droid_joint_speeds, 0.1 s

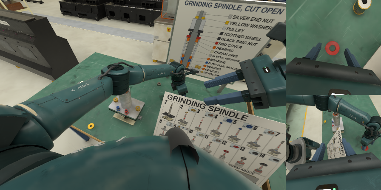R joints 90 69 -75 132 -61 56 -25, 339 -102 346, 6 74 -67, 100 -9 0, 54. L joints 72 -6 -92 38 -89 55 -29, 586 -99 57, 14 -38 -91, -94 -34 1, 75. Torso joints 494. Base. Head 15 50. Camera 104 20 567, 62 17 -77, 26 -97 0

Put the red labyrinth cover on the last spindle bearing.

[0.00, -0.01, 0.00, 0.00, 0.00, 0.00, 0.01, 0.51, -0.05, 0.03, -0.02, 0.02, -0.02, -0.05, -0.01, 0.32, 0.000, 0.000, 0.000, 0.00, 0.00, 0.00]
